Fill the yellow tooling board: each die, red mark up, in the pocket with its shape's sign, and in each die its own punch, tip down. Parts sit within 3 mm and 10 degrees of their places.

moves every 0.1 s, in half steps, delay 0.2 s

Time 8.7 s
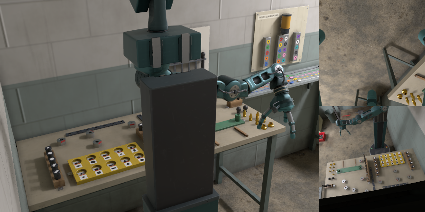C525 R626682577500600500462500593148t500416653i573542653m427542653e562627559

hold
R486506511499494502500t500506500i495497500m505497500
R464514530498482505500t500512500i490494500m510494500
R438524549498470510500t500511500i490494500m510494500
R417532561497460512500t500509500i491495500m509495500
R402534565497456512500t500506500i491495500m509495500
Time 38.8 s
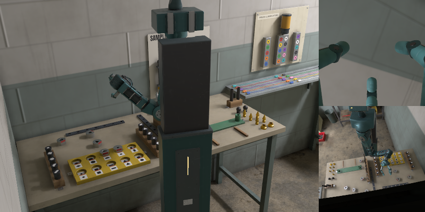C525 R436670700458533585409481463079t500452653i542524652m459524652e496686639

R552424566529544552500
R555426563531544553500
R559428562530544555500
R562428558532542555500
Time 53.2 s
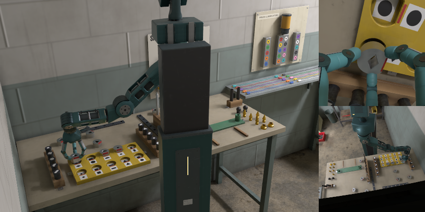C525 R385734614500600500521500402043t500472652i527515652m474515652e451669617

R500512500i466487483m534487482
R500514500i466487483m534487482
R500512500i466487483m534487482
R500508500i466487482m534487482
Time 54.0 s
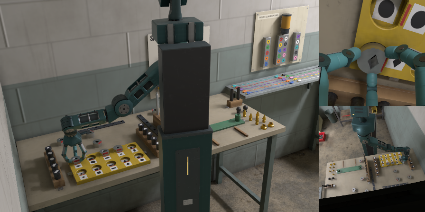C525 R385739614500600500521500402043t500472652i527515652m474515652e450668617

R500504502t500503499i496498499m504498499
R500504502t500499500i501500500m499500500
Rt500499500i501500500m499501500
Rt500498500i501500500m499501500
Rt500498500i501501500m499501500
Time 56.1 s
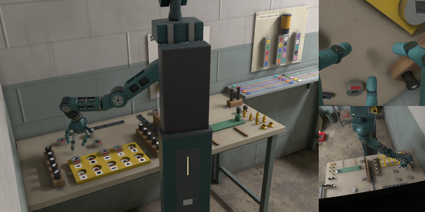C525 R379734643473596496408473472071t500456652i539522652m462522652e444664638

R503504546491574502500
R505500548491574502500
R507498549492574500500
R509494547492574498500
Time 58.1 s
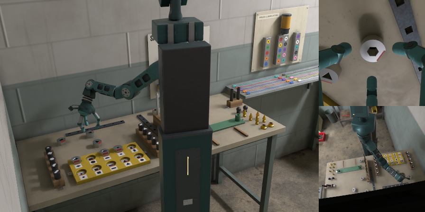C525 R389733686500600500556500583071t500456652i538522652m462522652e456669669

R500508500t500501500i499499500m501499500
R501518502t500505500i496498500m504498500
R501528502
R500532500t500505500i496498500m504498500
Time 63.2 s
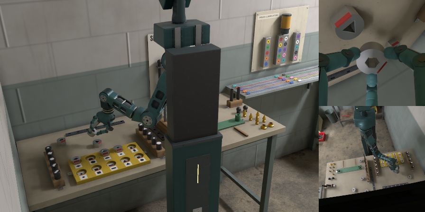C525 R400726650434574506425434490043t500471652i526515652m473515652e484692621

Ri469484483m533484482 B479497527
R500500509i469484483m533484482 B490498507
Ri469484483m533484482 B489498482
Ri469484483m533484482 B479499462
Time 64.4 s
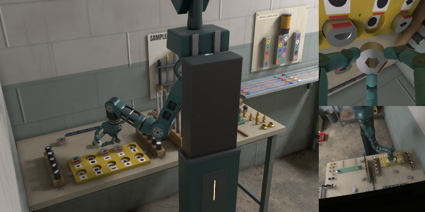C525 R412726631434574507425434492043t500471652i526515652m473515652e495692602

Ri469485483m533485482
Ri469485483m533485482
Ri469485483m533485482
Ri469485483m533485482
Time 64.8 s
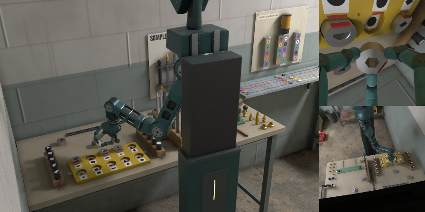C525 R412725630433574507425434491043t500471652i526515652m473515652e495692602

Ri469485483m533485482
R508496497504492500500i469485483m533485482 B500500500
R520496498510476496500i469485483m533485482
R535498499519460491500i469485483m533485482
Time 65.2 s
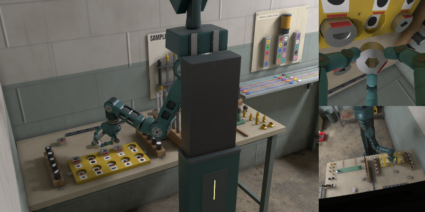C525 R412726630434574507425434491043t500471652i526515652m473515652e496692602

R548498500526444485500i469485483m533485482
R558498496528436479500i469485483m533485482
R564498492527434477500i469485483m533485482
R570502488525432476500i469485483m533485482
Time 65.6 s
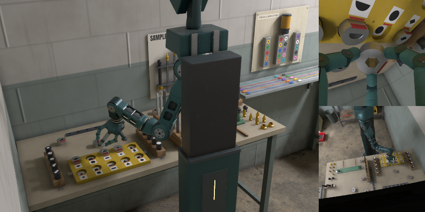C525 R421726630440580496429445456043t500471652i526515652m473515652e500694601

R572502489525430476500i469485483m533486482
R571504491525430476500i469485483m533486482
R572504489525430476500i469485483m533486482
R572502489525430476500i469485483m533486482
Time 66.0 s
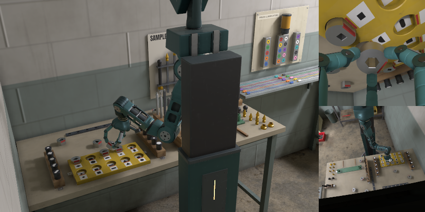C525 R438727627463592487460472413043t500471652i526515652m473515652e508697597

R570500488523430477500i469485483m534486482
R570500488522430479500i469485483m534486482
R567504489521432481500i469485483m534486482
R558512490518440482500i469485483m534486482
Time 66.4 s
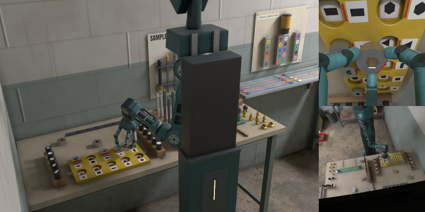C525 R454727625487599491508492401043t500471652i526515652m473515652e519699593

R544522493514454486500i469485483m534486482
R528524495508470490500i469485483m534486482
R513512499i469485483m534486482
R502502501i468485483m534486482
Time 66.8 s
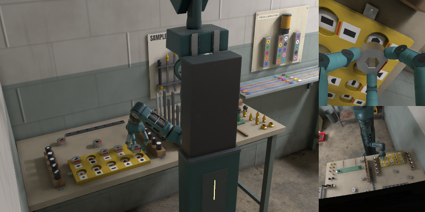C525 R464731624499600499541500409043t500471652i526515652m473515652e530699589

R500498500500500500500i468485483m534486482
Rt500525489i468485483m534486482
R499502497i468485483m534486482
R496512498i468485483m534486482
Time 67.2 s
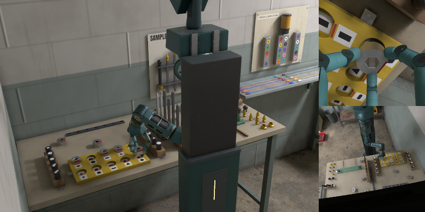C525 R465732624500600500544500410043t500471652i526515652m473515652e531699588

R496518498499498502500i468485483m534486482
R498516499i468485483m534486482
R500514500i468485483m534486482
R502514501i468486483m534486482
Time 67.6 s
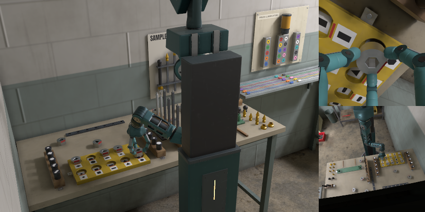C525 R464735623499600500544500410043t500471652i526515652m473515652e532699588

R501514498i468485483m534486482
Ri468485483m534486482
Ri468485483m534486482
Ri468485483m534486482
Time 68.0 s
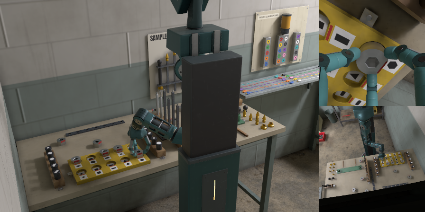C525 R465738623499600500544500410043t500471652i526515652m473515652e533699588

Ri468485483m534486482
R498500499t500514495i481491492m520492492
R498504499t500501500i498499500m502499500
R498504499t500499500i501500500m499500500
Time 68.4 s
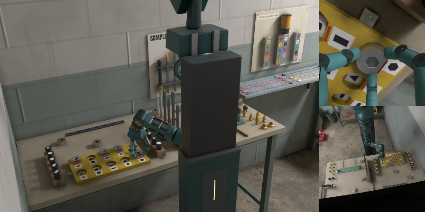C525 R465739623499600500544500410043t500471652i526515652m473515652e533699588

Rt500499500i501501500m499501500
Rt500498500i501501500m499501500
Rt500498500i501501500m498501500
R500494500t500491500i507504500m493504500
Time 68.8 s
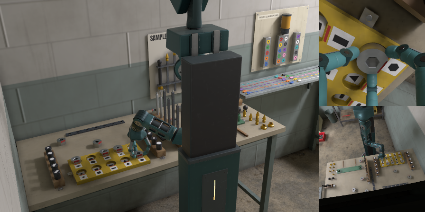C525 R465739623499600500544500410049t500468652i529517652m471517652e533699588

R500478500t500488500i511507500m491505500
R495464502i509505500
R485458509503498499500
R465466522503496499500i501501500m498501500
R436478538501494498500
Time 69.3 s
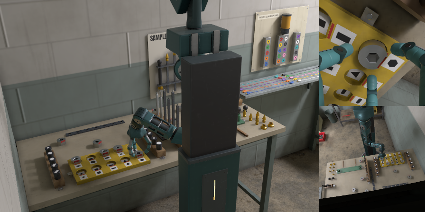C525 R464734624499600500545500411070t500457652i538522652m463521652e530699589

R414488551501492498500
R401496556501490498500
R397502559500488500500
R400502558500488500500
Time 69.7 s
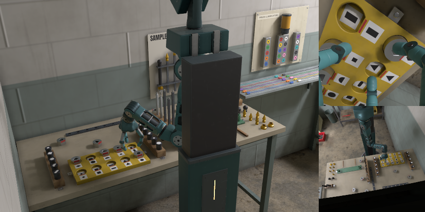C525 R446730634501600501550500414071t500456652i539522652m462522652e511697596

R402500559502488501500
R399498560501488503500
R402498559499488502500
R408500555499488502500
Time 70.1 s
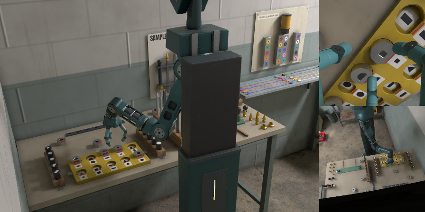C525 R426730645501600501557500418071t500456652i539522652m462522652e491689606

R422504547501488503500
R441512536501492503500
R465516522501494503500
R485510509
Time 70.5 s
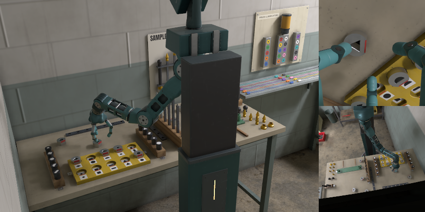C525 R408730657501600500564499423071t500456652i539522652m462522652e476678615

hold
hold
hold
hold
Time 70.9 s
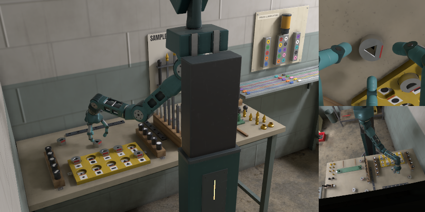C525 R404732659500600500566500424071t500456652i539522652m462522652e475676616

R500512500t500502500i498499500m502499500
R499522502t500505500i496498500m504498500
R499530502
R499532502t500505500i496498500m504498500
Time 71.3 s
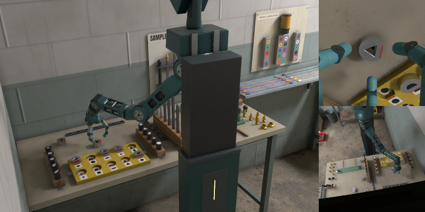C525 R405734659500600500566500424070t500457652i538522652m463521652e475676616

R500528500t500505500i496498500m504498500
R500522500t500505500i496498500m504498500
Rt500505500i496498500m504498500
Rt500504500i496498500m504498500
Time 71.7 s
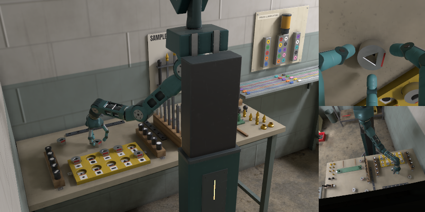C525 R404740659500600500565500424058t500463652i533519652m467519652e474676616

Rt500504500i496498500m504498500
R503502499t500504500i496498500m504498500
Rt500499500i496498500m504498500
Rt500499500i501500500m504498500
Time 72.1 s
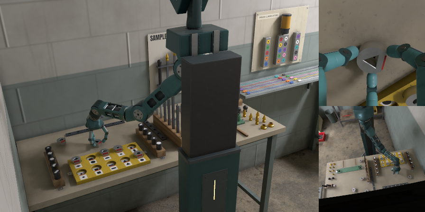C525 R404741659500600501566500424049t500468652i529517652m472516652e474676616

Rt500506498i494496498m506497498
R500500500t500517494i482489492m517490492
Rt500526489i471483484m527484484
Rt500527488i469482482m530483482
Rm529483483
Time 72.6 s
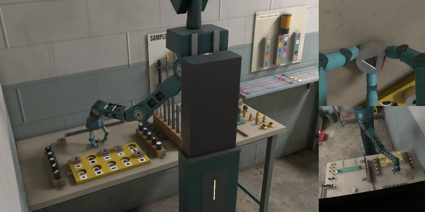C525 R405741659500600500566500424043t500469652i527515652m475514651e474676616

Ri470482483m528483484
hold
R499494502i470482483m528483484
R500488500
R505472493500504500500
R515458480498510499500
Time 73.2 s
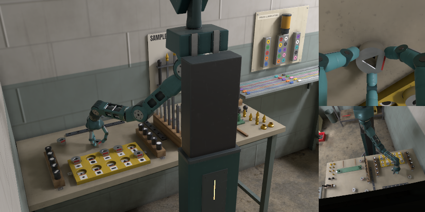C525 R405741659500600500566500424043t500470652i527515651m475514651e475676616

R536446456501520498500i470482483m528483484
R559446431501530498500i471481483m528483484
R575456414501538498500i471481483m528483484
R585468406501542498500i471481483m528483484
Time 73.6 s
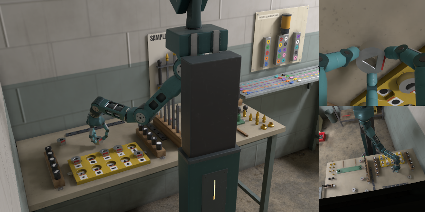C525 R410732652501600501557500418043t500470652i526515651m476514651e481683609

R591484402500540500500i471481483m528483484
R592498404500538500500i471481483m527483484
R592512410498534499500i471481483m527483484
R589524418498530499500i471481483m527483484
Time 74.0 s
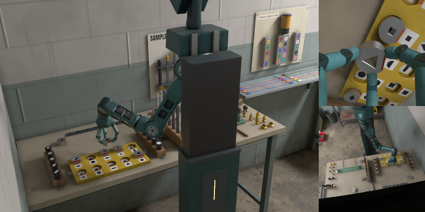C525 R428726632500600501530501405043t500470652i526515651m476514651e495693597

R569532438499524497500i471481483m527483484
R547534459499516497500i471481483m527482484
R524522480498508499500i471480483m527482484
Ri471480483m527482484
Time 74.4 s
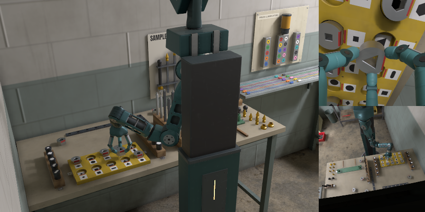C525 R445732616500600501510501401043t500470652i526515651m476514651e509697591

Ri471480483m527482484
Ri471480483m527482484
R502498501501500498500i471480483m527482484
R503502499501502498500i472480483m527482484
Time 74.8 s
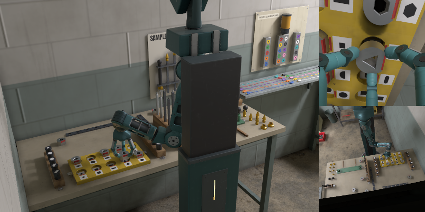C525 R447734615500600500508500400043t500470652i526515651m476514651e510698591

R501506498503504499500i472480483m527482484
R499510497i472480483m527482484
R499512497i472480483m527482484
R500514500i472479483m527482484
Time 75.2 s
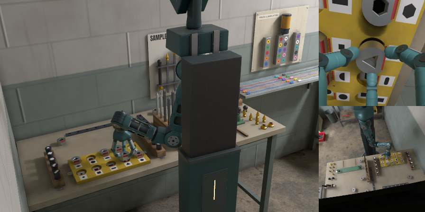C525 R447735615501600501506501400043t500470652i526515651m476514651e510698591

R502514501i472479483m527482484
R500510500i472479483m526482485
Ri473480484m525483485
Ri473480484m525482486
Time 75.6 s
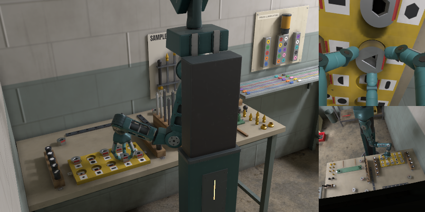C525 R447738615501600501506501400042t500469652i526515651m477514651e511698591

Ri474479484m525482486
Ri474479484m524482486
R500498500i474479484m524482485
R500502500t500514495i486489494m513490494
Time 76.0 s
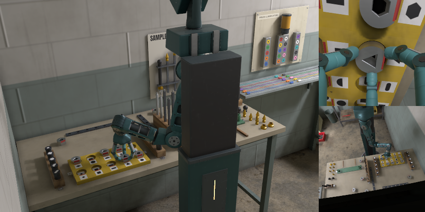C525 R447739615501600501506501400042t500469652i526515651m477513651e511698591

R500506500t500501500i499500500m501500500
Rt500499500i501500500m499500500
Rt500499500i501501500m499501500
Rt500499500i501501500m499501500
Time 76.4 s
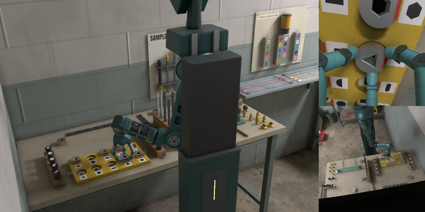C525 R447739615501600501506501400044t500467652i527515652m476514652e511698591

Rt500498500i502501500m498501500
R500492500t500491500i508505500m490506500
R500474500t500486500i515508500m486508501
R499458508498508506500t500489500i512507501m487508501
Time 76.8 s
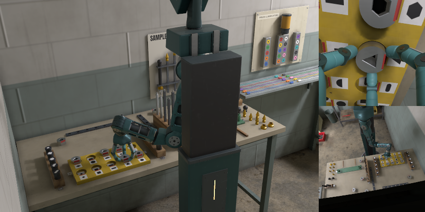C525 R447739615501600501506501400052t500463653i530517652m472516652e511698591

R498450521494520519500
R495446537489534532500i502501500
R496446550487546542500
R496446557484554548500
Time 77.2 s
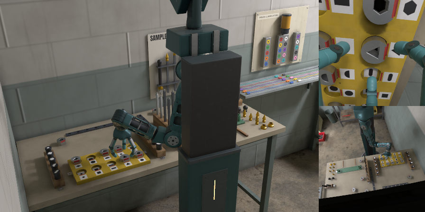C525 R446730618491600499496498400078t500453653i542524653m460523653e511698592

R498446558484556550500
R499446558485554552500
R501448559485554552500
R502446562483554551500
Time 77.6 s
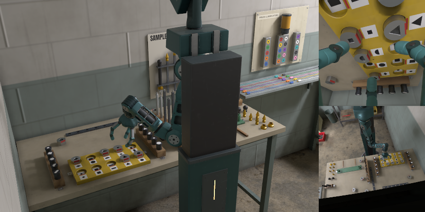C525 R444716632450586499458475413078t500452653i541524652m459524653e516698595

R504444562483552551500
R509442562483552551500
R511442561482552553500
R513442562481552555500
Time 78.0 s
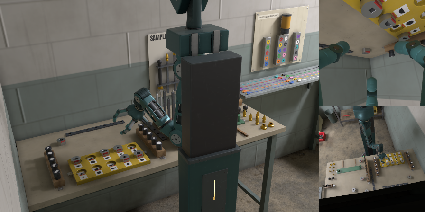C525 R444705644425565513444448435078t500452653i541524652m459524653e520699595

R515440563479550554500
R519438562479548554500
R523436564479548556500
R528436564476546557500
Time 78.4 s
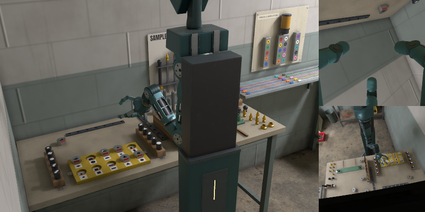C525 R448689660414531540456416470078t500452653i541524652m459524653e523699594

R532436563476544557500
R537438563475544559500
R541438563475542559500
R545440562475540561500
